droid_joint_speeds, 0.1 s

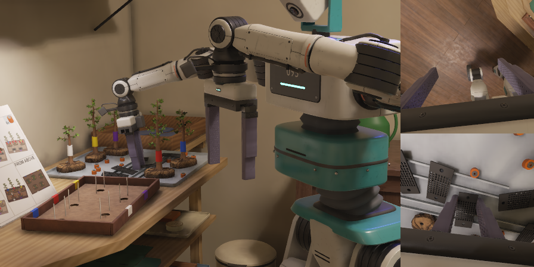R joints 76 86 -98 47 105 -83 -3, 258 -726 18, -12 11 -99, -63 -77 -1, 40. L joints 106 42 -86 109 -74 99 -111, 408 166 231, 0 0 -100, 0 -100 0, 128. Torso joints 363. Base. Camera 1029 1283 559, -44 -88 -20, -89 45 -2

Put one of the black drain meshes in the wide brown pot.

[0.15, 0.11, 0.12, 0.17, -0.20, -0.17, 0.11, 0.73, 0.00, 0.01, 0.00, 0.01, 0.00, 0.00, 0.00, 0.00, 0.001, 0.000, 0.000, 0.00]
